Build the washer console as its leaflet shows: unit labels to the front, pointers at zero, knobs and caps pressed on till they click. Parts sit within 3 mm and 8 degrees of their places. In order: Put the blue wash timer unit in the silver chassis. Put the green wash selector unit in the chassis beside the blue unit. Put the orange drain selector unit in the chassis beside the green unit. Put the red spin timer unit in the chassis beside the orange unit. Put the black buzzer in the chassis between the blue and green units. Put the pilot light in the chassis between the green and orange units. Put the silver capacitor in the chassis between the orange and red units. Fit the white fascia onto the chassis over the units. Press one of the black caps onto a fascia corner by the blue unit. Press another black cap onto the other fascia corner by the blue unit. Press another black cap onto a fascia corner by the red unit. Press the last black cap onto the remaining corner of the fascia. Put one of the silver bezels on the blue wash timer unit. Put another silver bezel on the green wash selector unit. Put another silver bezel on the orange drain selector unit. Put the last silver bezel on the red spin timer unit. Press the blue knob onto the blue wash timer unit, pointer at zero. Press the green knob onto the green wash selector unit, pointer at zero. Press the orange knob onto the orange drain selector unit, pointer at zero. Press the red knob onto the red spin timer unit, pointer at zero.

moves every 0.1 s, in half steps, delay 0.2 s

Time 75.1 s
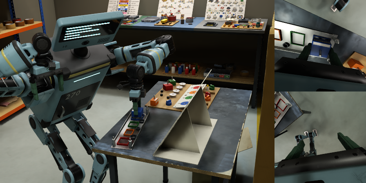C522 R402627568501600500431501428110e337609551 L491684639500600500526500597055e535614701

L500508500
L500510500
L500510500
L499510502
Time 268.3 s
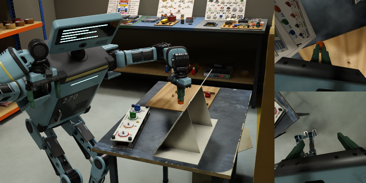C522 R401630557500600500431500428109e336612537 L547675648500600499452501587009e535630724

L415492436499528502500e507488430
L415492436499528502500e504486427
L415492437500528500500
L417494438500528500500
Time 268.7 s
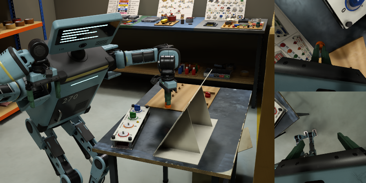C522 R401630557500600499431500428109e336612537 L528673634500600500471500596009e537629710

L415494436499530502500
L417496436499528502500
L415496437500528500500
L415496437500528500500
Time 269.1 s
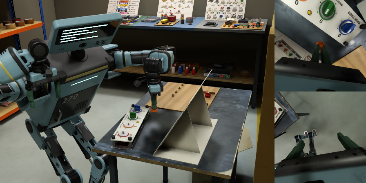C522 R401630557500600499431500428109e336612537 L510672621500600500492500600009e536627692

L417496438498528499500e469486413
L422498440497526501500
L432500448499524502500
L453506465500516500500
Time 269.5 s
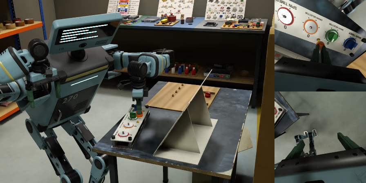C522 R401630557500600499431500428109e336612537 L492671607500600500514500599009e531625672

L475508482498508499500
L490506494
hold
hold
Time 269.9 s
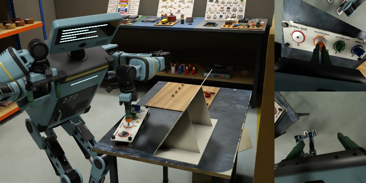C522 R401630557500600500431500428109e336612537 L481672599500600500526500597009e526625661

hold
L502502501
L502504501
L500506500501502498500
L500508500
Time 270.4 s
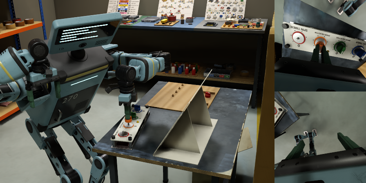C522 R401630557500600500431500428109e336612537 L481672599500600499526501596009e526626661

L500508500
L500508500
L500510500
L500510500
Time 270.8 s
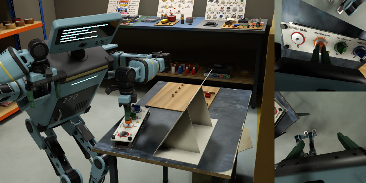C522 R401630557500600500431500428109e336612537 L481674599501600500527500596009e525626661

L500508500
L500508500
L500510500
L500510500
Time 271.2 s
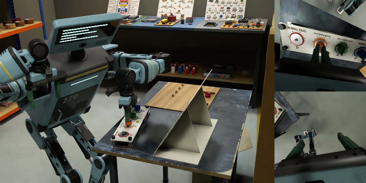C522 R401630557500600500431500428109e336612537 L481676599501600500527500596009e526627661

L500512500
L500516500
L500520500
L500522500
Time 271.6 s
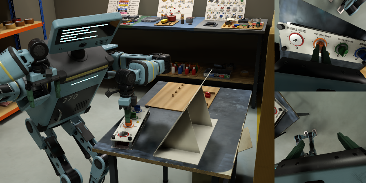C522 R401630557500600499431500428109e336612537 L481677599501600499527500596009e526628661

hold
L500516500
L500510500
L500506500
L500500500
L500496500
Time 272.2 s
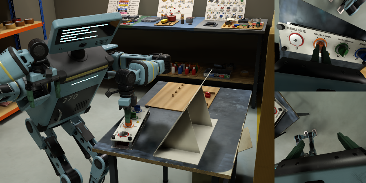C522 R401630557500600499431500428109e336612537 L480677599501600499527500596009e526628661

L500494500
hold
hold
hold
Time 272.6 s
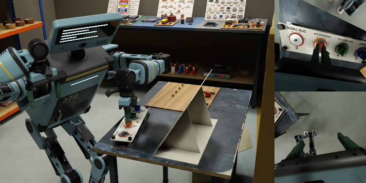C522 R401630557500600500431500428109e336612537 L481676599501600500527500596009e526628661

L500502500
L500504500500500500510
L500504500500500500509
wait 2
L502498501
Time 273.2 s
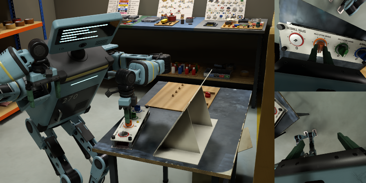C522 R401630557500600499431500428109e336612537 L481677599501600500527500596018e526628661

L505482504
L513468511
L537462531500504500500
L562466551502508501503
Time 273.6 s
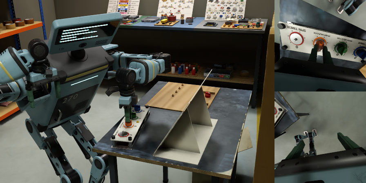C522 R401630557500600500431500428109e336612537 L481674599501600500527500596018e526627661

L576476563501510503500
L579486567500510500500
L579494567500508500500
L579498567500508500500e521502591
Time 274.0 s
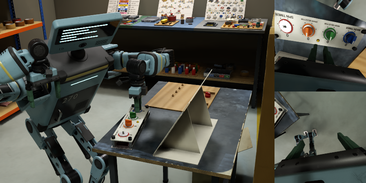C522 R401630557500600500431500428109e336612537 L495668611500600500533500595021e532625674

L581502567502510501500e516502594
L581502567502510501500
L579504567501510498500
L579506567501510498500
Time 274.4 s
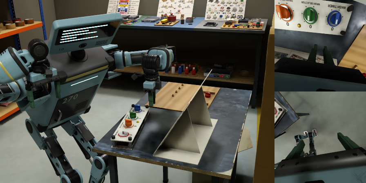C522 R401630557500600500431500428109e336612537 L512668625500600500539501592021e537626695

L582508566500508500500
L581510567500508500500
L581510567500510500500
L579510567500510500500
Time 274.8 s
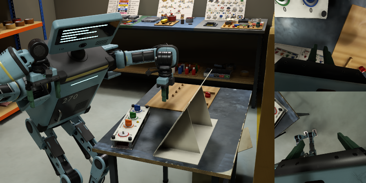C522 R401630557500600500431500428109e336612537 L530669640500600499545501589021e536629713

L579512567503508499500e486500554
L580512565503508499500
L580512565500510500500
L579514567500510500500
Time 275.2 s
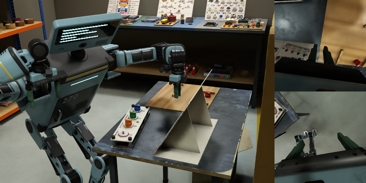C522 R401630557500600500431500428109e336612537 L547671654500600500552500586021e533631728

L579514567501510498500
L580516565501510498500
L580516565500508500500
L579516567500508500500
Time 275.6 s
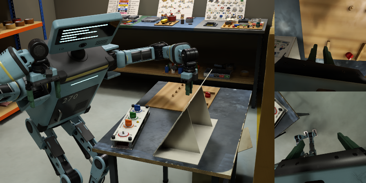C522 R401630557500600500431500428109e336612537 L565674669500600500558500581021e530632736

L579518567501510498500
L578518564501510498500
L573518560500508500500
L565516553500508500500e504494489
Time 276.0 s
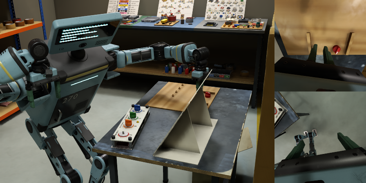C522 R401630557500600500431500428109e336612537 L582678683500600500563500577021e529633739

L545514539e504494491
L528508521499504497500
L512506509
L504502501
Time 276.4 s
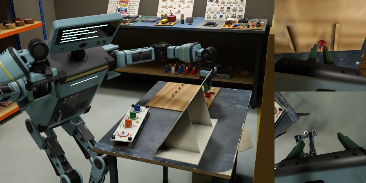C522 R401630557500600499431500428109e336612537 L594681693499600499567501574021e530633736

hold
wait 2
L500512500
L500522500500498500500
L500524500
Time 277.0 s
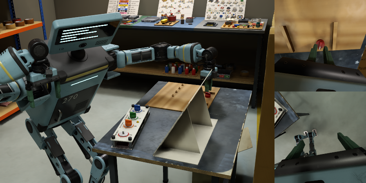C522 R401630557500600500431500428109e336612537 L595682694500600499568500574021e530633736

L500518500
L500512500
hold
hold
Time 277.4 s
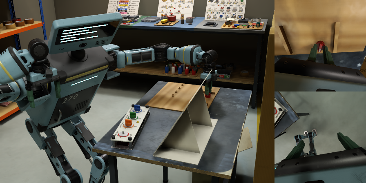C522 R401630557500600500431500428109e336612537 L595686694500600499567500574021e530634736

L500498500500500500479
hold
L500500500
hold
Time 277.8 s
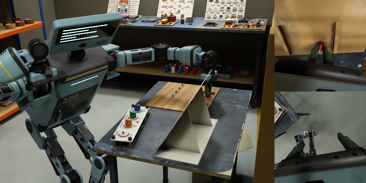C522 R401630557500600500431500428109e336612537 L595687694500600499567500574011e530635736

L498498499
L495482496
L490464488
L466452466500496500500
L442450444500492500500
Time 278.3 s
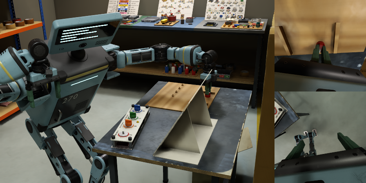C522 R401630557500600500431500428109e336612537 L595685694500600499567500574009e530634736

L429458432502492501500
L425468428502492501500
L422476425500492500500
L420480423499492502500e506492485
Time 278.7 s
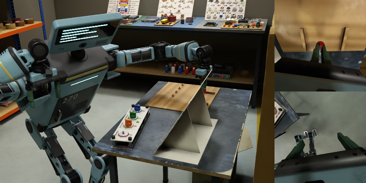C522 R401630557500600499431500428109e336612537 L584675683501600500564500577009e530632737

L420482423499490502500e509492478
L420484423499490502500e512492468
L420488424499492502500e514494465
Re500500500 L420488424499492502500
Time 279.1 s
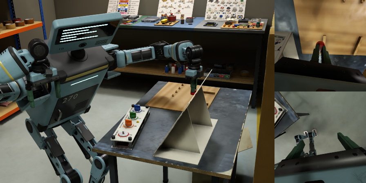C522 R401630557500600499431500428109e336612537 L567671667501600500558500581009e531631734

L420488423499492502500
L420490423500492500500
L420496424500490500500
L420492423499490502500
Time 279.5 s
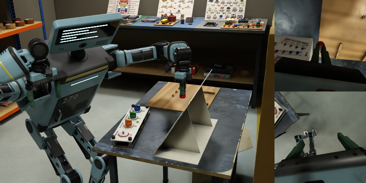C522 R401630557500600499431500428109e336612537 L550668650500600499553500585009e534628725

L419494422499492502500
L420496423500492500500
L420496423500490500500
L420496423500490500500
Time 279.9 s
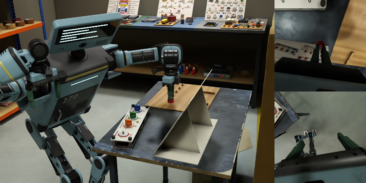C522 R401630557500600499431500428109e336612537 L532666634500600500547500588009e537627709

L420498423500492500500
L420498424497492501500
L420500424497492501500e477488410
L420502423500492500500e470486409
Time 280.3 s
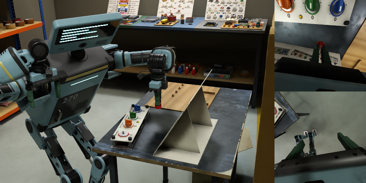C522 R401630557500600499431500428109e336612537 L515666617500600500541500591009e536626689

L420502423500490500500
L420504423498490499500
L420508424498492499500
L422510425500492500500
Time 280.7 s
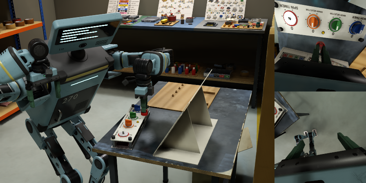C522 R401630557500600499431500428109e336612537 L498666600500600500535500594009e529624669

L428512430500492500500
L437516440498492499500
L459520461
L479522481
